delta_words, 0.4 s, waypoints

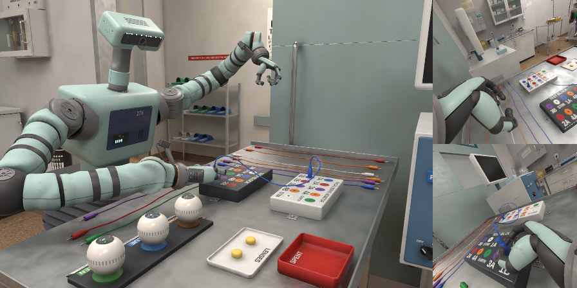R -7 270 888, 32 24 92, 94 3 -34, 0, tips 17 31 90, 16 49 91, 5 38 52. L 171 53 1172, -23 90 -37, -85 0 52, 12, tips 14 -22 90, 14 -56 92, 5 -37 62. Base. Camera 1194, 0 21 98, 100 0 0

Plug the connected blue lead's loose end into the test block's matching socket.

R right 1 down 5 near 1 tipaway 0 open 1t499510495i502489493m500499501 L right 0t500500500i500500500m500500500 B500500500
